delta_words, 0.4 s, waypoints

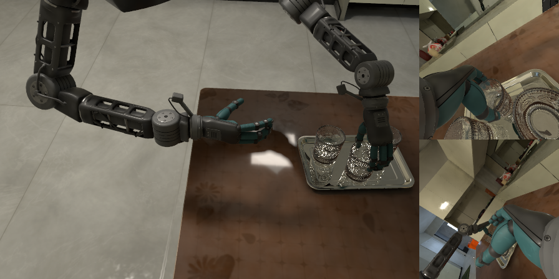R 108 652 719, 78 0 62, 62 -1 -78, 91, tips 15 -6 124, 21 100 125, 4 100 125, -12 100 122. L 426 792 697, 0 100 0, -17 0 99, 71, tips 15 -6 124, 21 -94 126, 4 -92 125, -13 -89 121. Base. Camera 1623, 0 72 69, 100 0 0

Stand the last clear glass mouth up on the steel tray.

R right 0t500500500i500500501m500500500r500500501 L left 1 away 1 tipaway 0 close 14t501495500i500502500m500501500r500500500 B500500500
